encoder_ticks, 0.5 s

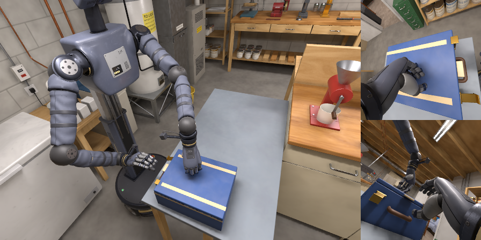R joints 27 40 -110 85 -87 -101 138, 400 -197 121, 95 9 -30, 30 3 95, 58, tips 15 10 124, 21 83 125, 4 83 125, -13 84 122, -28 86 109. L joints 65 -12 -85 41 65 -60 3, 558 -130 140, -20 26 -95, -58 74 33, 20, tips 15 -29 124, 21 -63 125, 4 -65 125, -13 -65 122, -28 -67 109. Torso joints 864. Base. Camera 856 -552 854, -46 62 -64, 84 53 -9
2354,2506,793,3018,1063,897,3618,58,15,10,124,21,83,125,4,83,125,-13,84,122,-28,86,109,2783,1916,1081,2518,2785,1362,2077,20,15,-29,124,21,-63,125,4,-65,125,-13,-65,122,-28,-67,109,864,0,0,2048

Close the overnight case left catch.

2337,2451,804,3005,1071,913,3577,70,15,4,124,21,90,125,4,90,125,-13,90,122,-28,92,108,2768,1897,1075,2473,2791,1364,2053,36,15,-29,124,24,-91,127,4,-70,127,-13,-65,122,-27,-68,109,863,0,0,2048
